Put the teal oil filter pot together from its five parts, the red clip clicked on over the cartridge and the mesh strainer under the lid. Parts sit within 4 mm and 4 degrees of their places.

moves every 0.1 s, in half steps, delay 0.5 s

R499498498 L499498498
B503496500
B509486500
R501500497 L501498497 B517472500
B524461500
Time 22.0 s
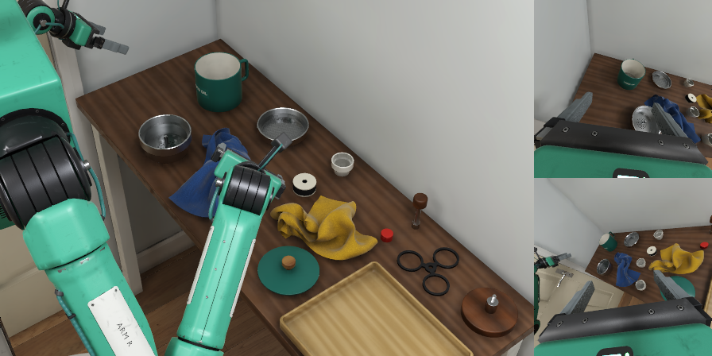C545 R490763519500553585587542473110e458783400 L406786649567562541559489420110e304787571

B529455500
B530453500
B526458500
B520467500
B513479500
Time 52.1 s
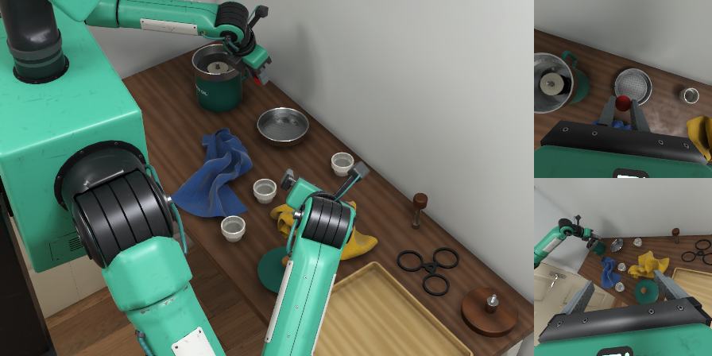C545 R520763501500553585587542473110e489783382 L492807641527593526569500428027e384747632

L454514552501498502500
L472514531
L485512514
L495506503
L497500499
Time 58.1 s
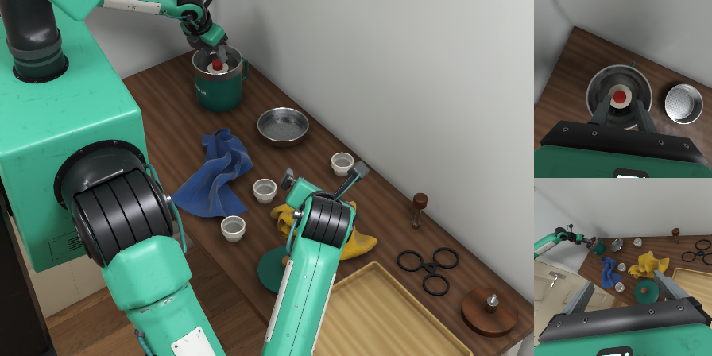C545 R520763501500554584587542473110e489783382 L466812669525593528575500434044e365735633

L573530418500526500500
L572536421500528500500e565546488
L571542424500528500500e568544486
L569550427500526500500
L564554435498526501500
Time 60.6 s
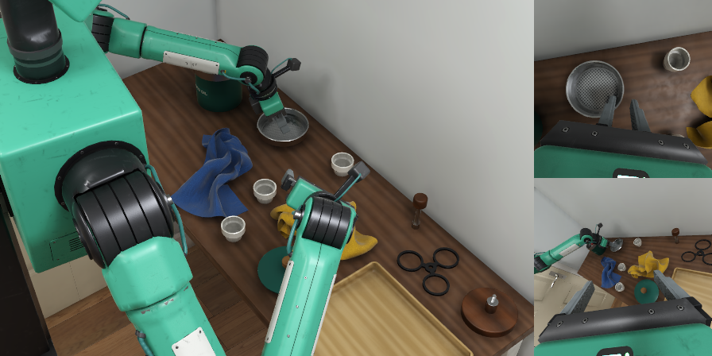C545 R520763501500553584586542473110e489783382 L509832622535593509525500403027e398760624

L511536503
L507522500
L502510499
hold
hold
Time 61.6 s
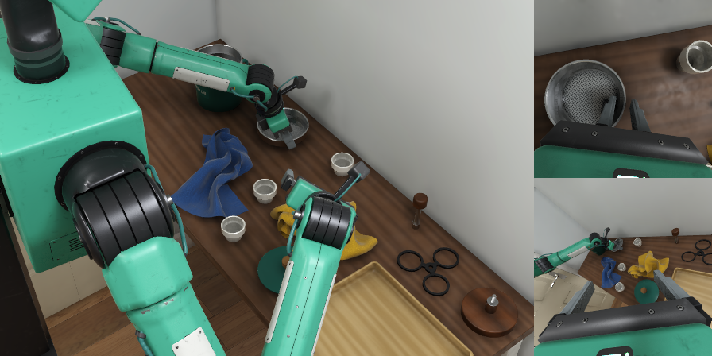C545 R520763501500553585587542473110e489783382 L513846623535593508524500403027e404766619

L498482501500498500500
L498458501500494500500
L496430505502488499500
L490408511502482499500
L483396519500478500500
L477396525500476500500
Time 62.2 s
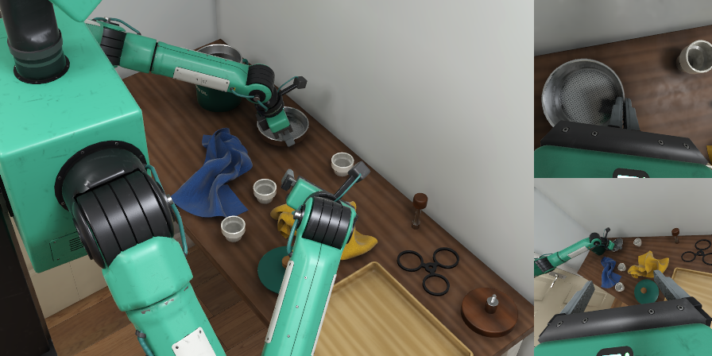C545 R520763501500553584586542473110e489783382 L513846623535593508524499403003e404766619

L472402531500474500500
L465410539500474500500
L463422540500478500500
L465444535500484500500
L470468524500488500500
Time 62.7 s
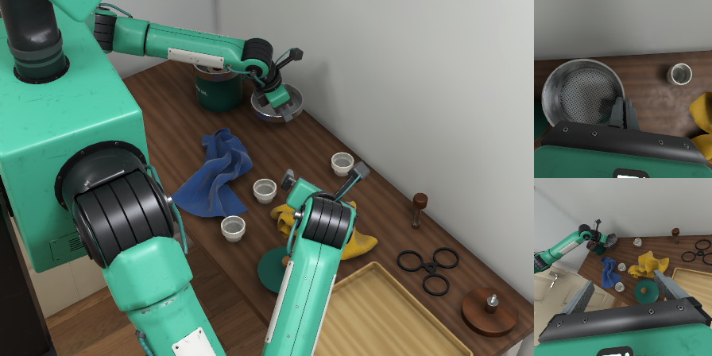C545 R520763501500553585587542473110e489783382 L510825626534593514539500408003e400760624

L478484518500492500500
L486494508
hold
L497498499
hold
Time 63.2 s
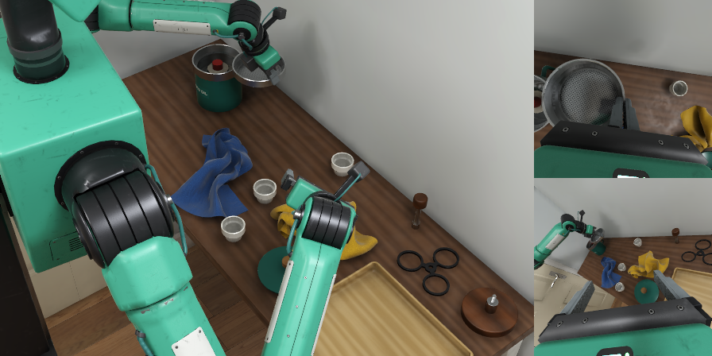C545 R520763501500553584587542473110e489783382 L502806636530593520556499417003e393751630

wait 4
L477498516
L454498536
L435498552
L429500558
L429504560e445460509
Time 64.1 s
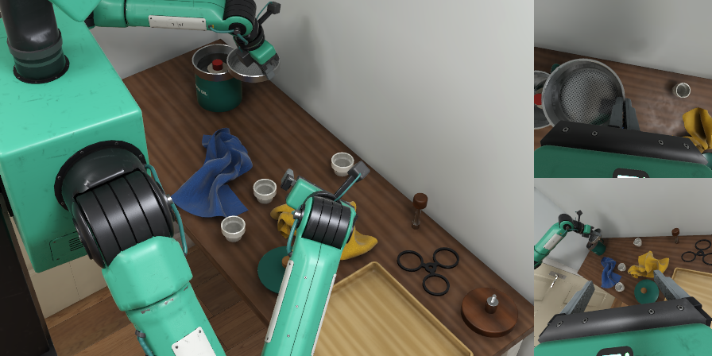C545 R520763501500553584587542473110e489783382 L500805638530593520558499418003e390750631

L433508556501498502500e453462507
L446514546
L461520532
L477520516
L489518504
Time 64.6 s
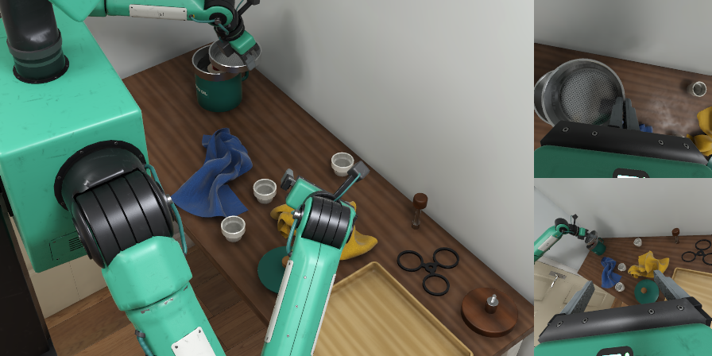C545 R520763501500553584587542473110e489783382 L486806650530593520558499418003e379744633

L497518499
L499518498
L500516496
L498512497
L499506498
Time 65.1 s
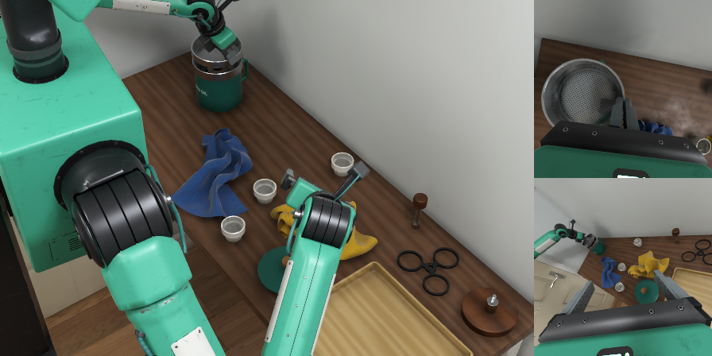C545 R520763501500554584587542473110e489784382 L476811660529593521559499419003e370737634

hold
hold
hold
L499500498
L499498498
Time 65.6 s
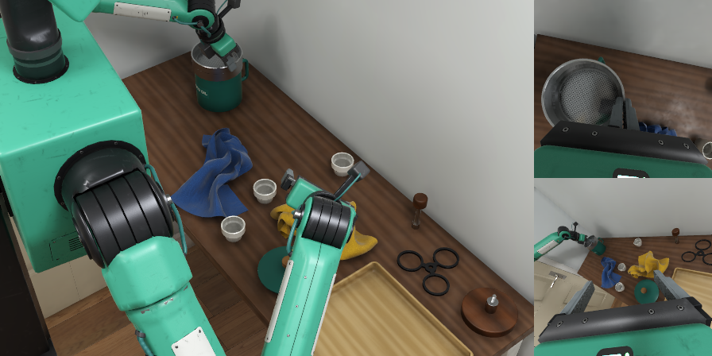C545 R520763501500553584587542473110e489783382 L475815660529593521559499419003e370739633

L498498501
L498498504
hold
L497500499500500500519
hold
L499500498
hold
L498494497
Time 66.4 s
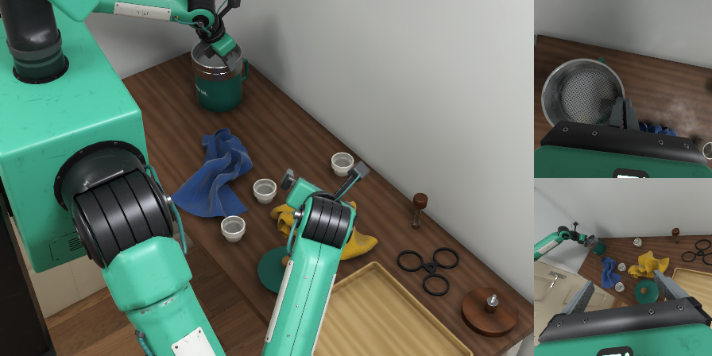C545 R520763501500554584587542473110e489784382 L475815660529593521559500419003e370739633

L495472491
L491454480
L498458450502502499500
L509474416500506500500
L518488397500510500500
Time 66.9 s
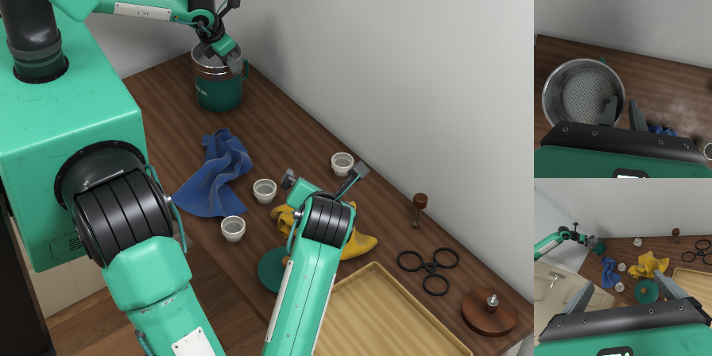C545 R520763501500554584587542473110e489784382 L475816661529593520559499419022e370740633

L525496388500512500500
L527502387500516500500
L527504384498520501532
L526506385499524503500
L526508385501526502500e539538491
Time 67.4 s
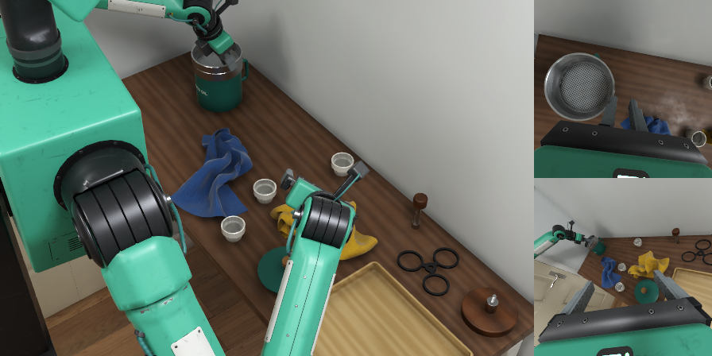C545 R520763501500554584587542473110e489784382 L475808651530593520557500418022e368736634

L527508387500528500500e542538489
L527510384500530500500e546540487
L528510386500532500500
L527512384500534500500
L525514388499532503500
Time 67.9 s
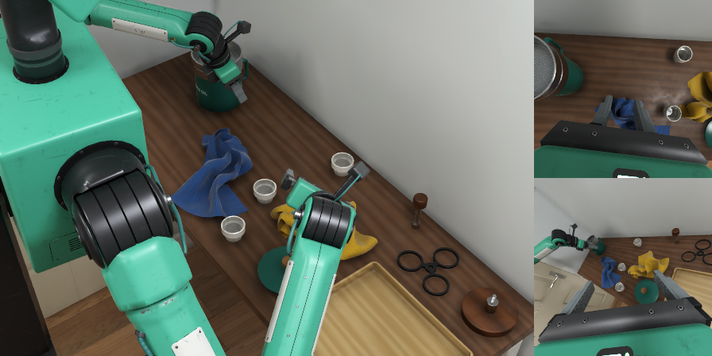C545 R520763501500554584587542473110e489784382 L482809621532594515543500410050e374744632

L527516387498532501500
L528516386500532500500
L528518389500530500500
L528520389500528500500
L528522389498526501500e571538459
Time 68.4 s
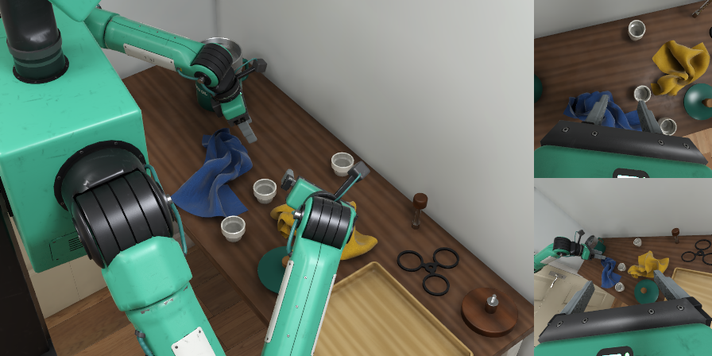C545 R520763501500554584587542473110e489783382 L489812591535594506516501401054e386755628

L527524392499524503500
L527528396500520500500
L527534396500516500500
L526536399500514500500
L524536419
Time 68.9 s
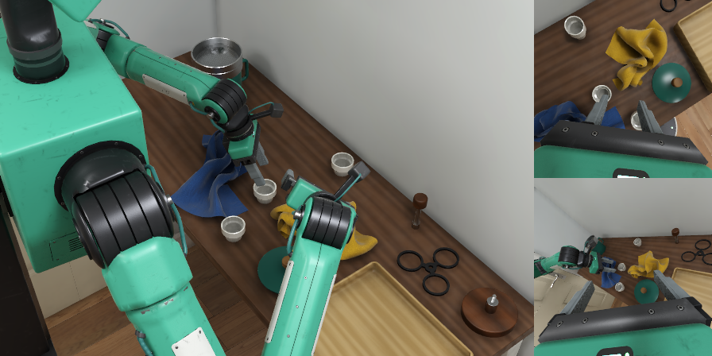C545 R520763501500554584586542473110e489783382 L496817561534594496488501401054e402768618

L518534443500504500500
L510526466
L504516484
L501508495499500498500
hold
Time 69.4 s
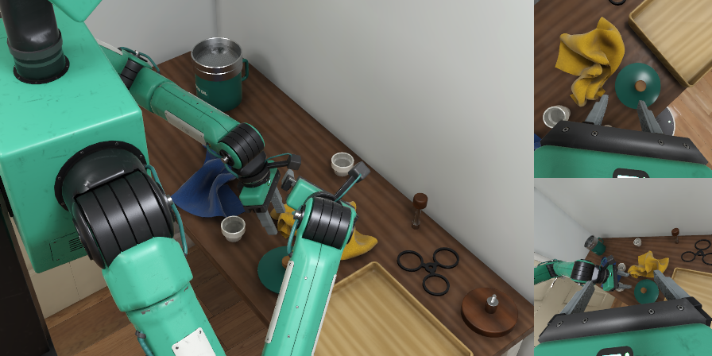C545 R520763501500553584586542473110e489783382 L504825532532594490470501405054e420778603

hold
hold
hold
hold
hold
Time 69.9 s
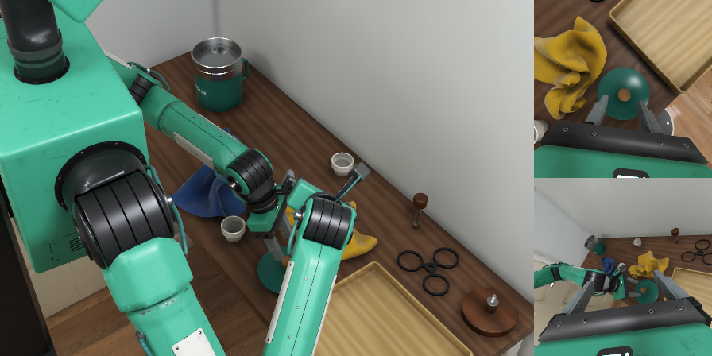C545 R521763501500553585586543473110e489783382 L507832523532594490468501405054e424782596

L497498502
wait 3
L500522496
L502544492
L507550491
L511540496
L509530499
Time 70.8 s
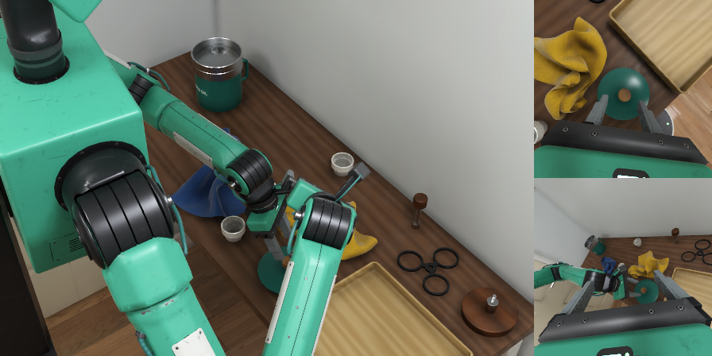C545 R521763501500553585586543473110e489783382 L507832524532594490468500405054e424782596

L504518500
L502508499
hold
hold
hold
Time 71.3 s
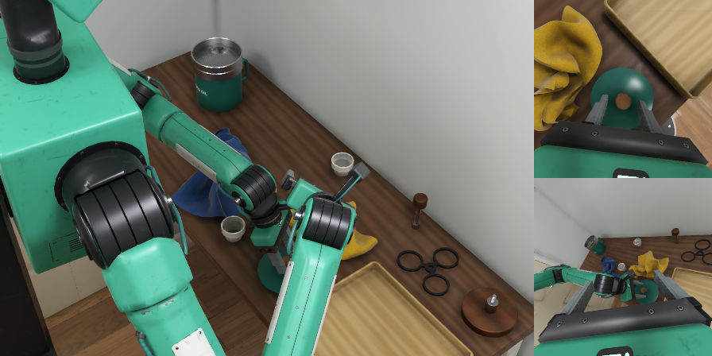C545 R521763501500553585586543473110e489783382 L509842522532594490468500405054e424784593

L496498500500500500460
L496498500500500500460
L498498501500500500460
L498498501500500500471
hold
hold
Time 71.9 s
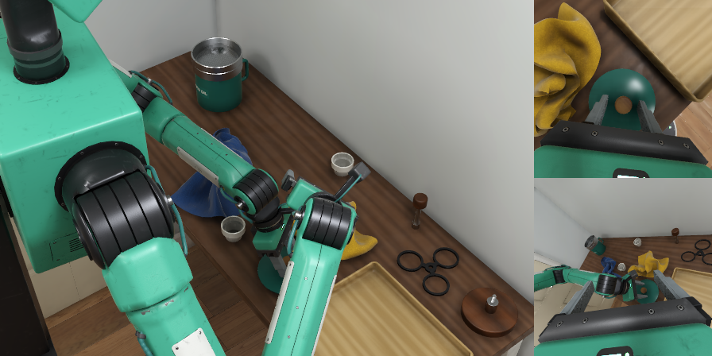C545 R521763501500553585586543473110e489783382 L510844522532594490468500405054e424785591

L497484499
L497456499
L495432512500496500500
L489422529500490500500
L483428554500482500500
L477440579500476500500
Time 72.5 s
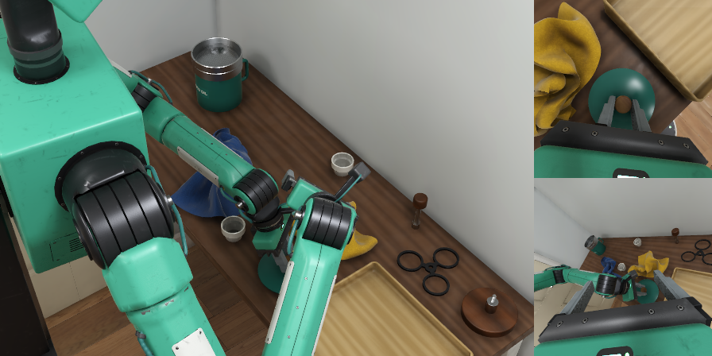C545 R521763501500553585586543473110e489783382 L510844522532594490468500405029e424785591

L470450594500474500500
L468458600499474498500
L467462603500474500500
L467464603500474500500e446464555
L468466600500474500500e446460550
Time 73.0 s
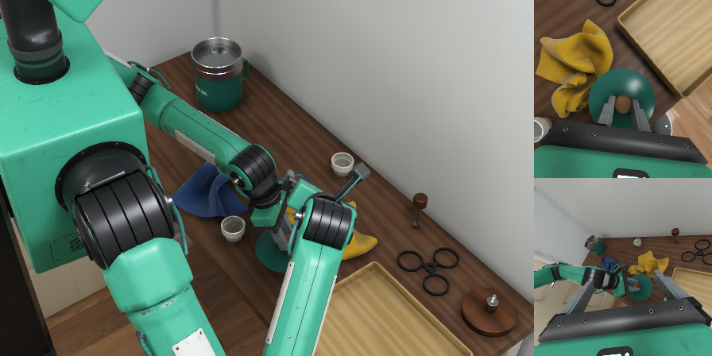C545 R521763501500553585586543473110e489783382 L508828528532594492475500403029e423781597

L469468602500474500500e445462544
L467470603502474499500e443460541
L467472605502474499500
L466470604500474500500
L466472604500474500500
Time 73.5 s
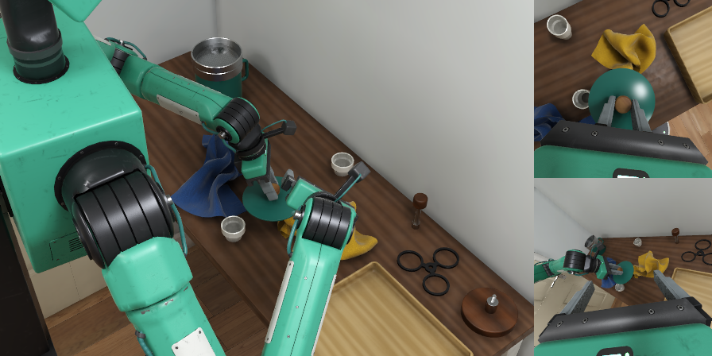C545 R520763501500553585586543473110e489783382 L501817554534594500499500400029e409773612

L466474604500474500500
L467476605501474502500
L467476605503474501500
L466476604502474499500
L466476604500474500500
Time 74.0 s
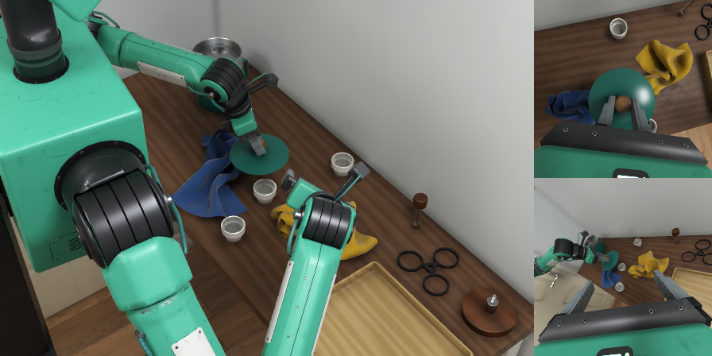C545 R520763501500553585587543473110e489783382 L493810582533594508523500403029e393762623

L464478605500474500500
L466480604502474499500
L466480604502474499500
L466482604500474500500
L464484605500474500500
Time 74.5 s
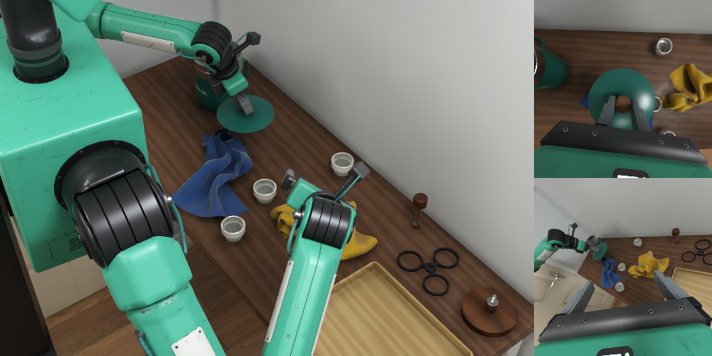C545 R520763501500553585586543473110e489783382 L485804610530594516546500411029e379750630

L468488593501476502500
L474490573503480501500
L482494548502486499500
L488494530502492499500
L492496514
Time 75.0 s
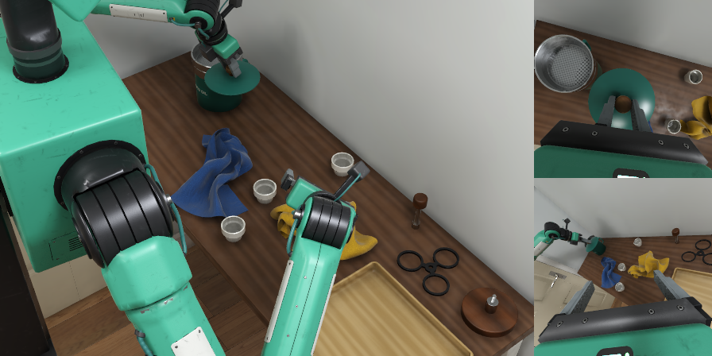C545 R520763501500553584587542473110e489783382 L476799639525594522566500425029e369740633

L498496504500498500500
hold
hold
hold
hold
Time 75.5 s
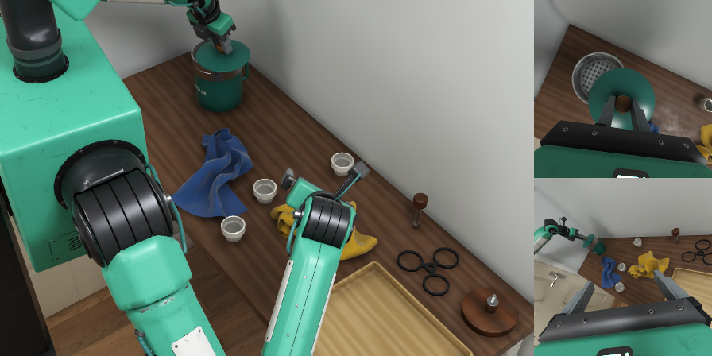C545 R520763501500554584587542473110e489783382 L471798657521594526577500436029e366735633

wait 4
L500496496
hold
hold
hold
L489498525
L480500556
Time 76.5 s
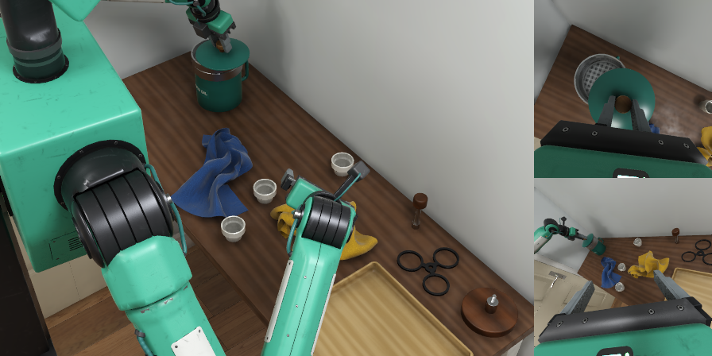C545 R520763501500554584587542473110e489783382 L470798658521594526577500437029e366735633

L475508568
L476518563
L486522539e505502501
L492522514e505502501
L497520502
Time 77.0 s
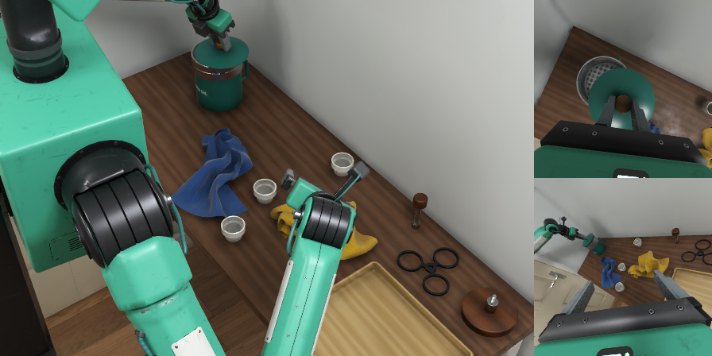C545 R520763501500553584586542473110e489783382 L469798662521594526577500437029e366735633

L498518497
L500516496
L499514498
hold
L500500496
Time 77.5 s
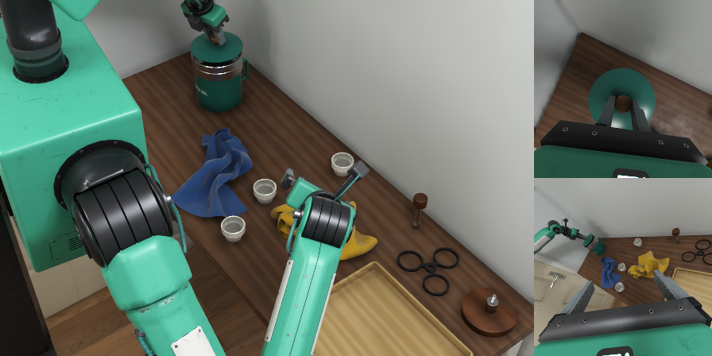C545 R520763501500554584586542473110e489784382 L466804673521594526577500437029e366734634

hold
hold
L498500497500500500521
hold
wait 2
L497484495
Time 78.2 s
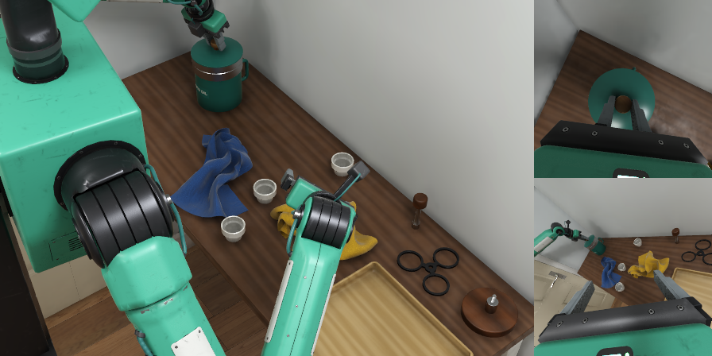C545 R520763501500554584587542473110e489783382 L466807673521594526577500437029e366736633

L494462490
L485446474502502499500
L473446453502504499500
L462462432503506498500
L458484416504508495500
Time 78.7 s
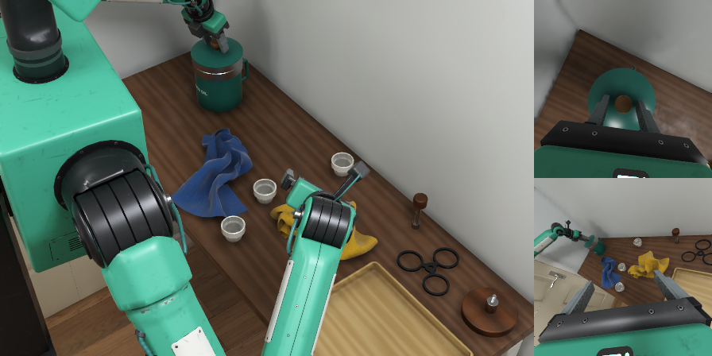C545 R520763501500554584587542473110e489784382 L466808673521594526577500437050e366736633

L456502410506510494500
L457508411506510494500
L465506428502508496500
L473504446
L485502470
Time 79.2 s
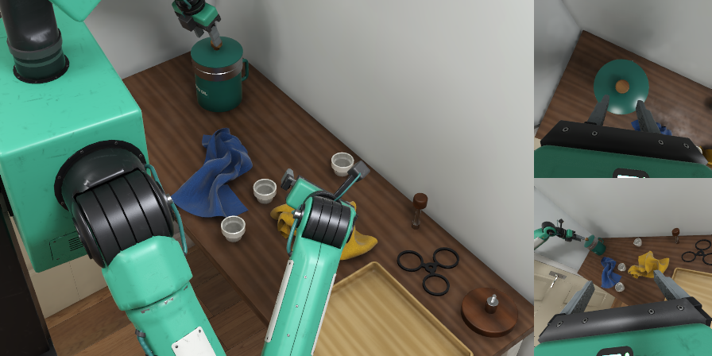C545 R520763501500554584587542473110e489783382 L460797665523593527576501435050e358725634

L495500487500500500500
hold
L499498498
hold
hold
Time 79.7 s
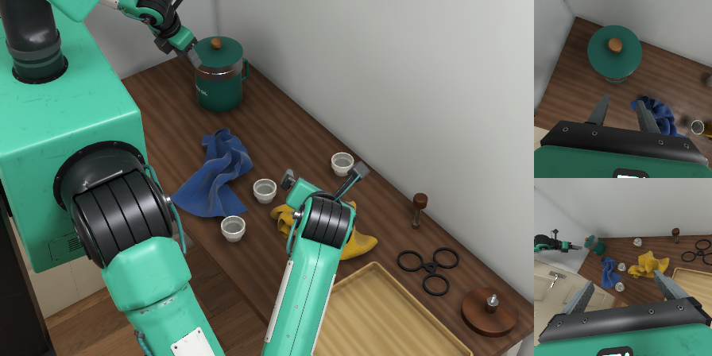C545 R520763501500553584587542473110e489784382 L450799645528591529571500430050e349711632

hold
hold
hold
hold
hold
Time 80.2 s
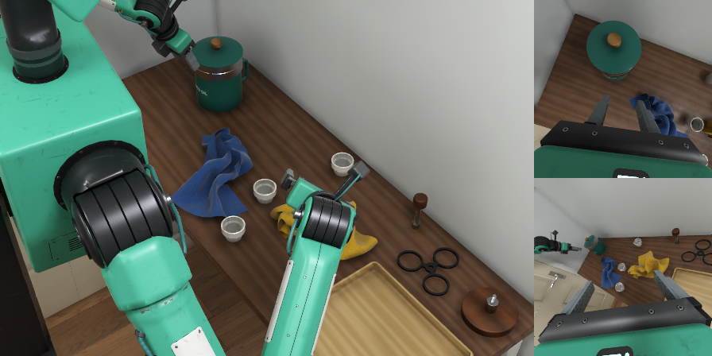C545 R520763501500554584587542473110e489784383 L450799644528591529571500430050e349711632

hold
hold
hold
hold
hold
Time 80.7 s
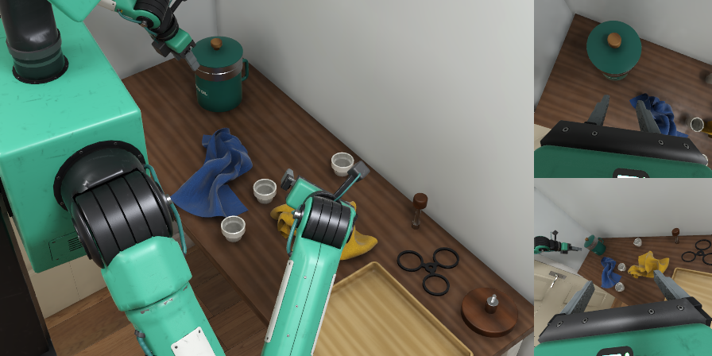C545 R520763501500554584587542473110e489784383 L450799644528591529571500430050e349711632

done
